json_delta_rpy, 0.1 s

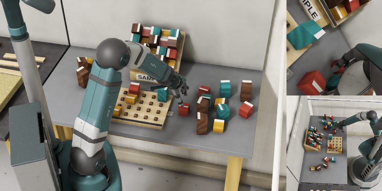R 490 330 84, 25 -15 -96, 51 86 0, 31, tips 15 14 124, 15 79 125, 7 43 74. Base. Camera 52 -913 1270, 16 73 -66, 97 -25 -4

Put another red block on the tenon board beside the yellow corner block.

{"arm": {"position": {"x": 0.1, "y": 0.0, "z": -0.4}, "grip": 0.32}}
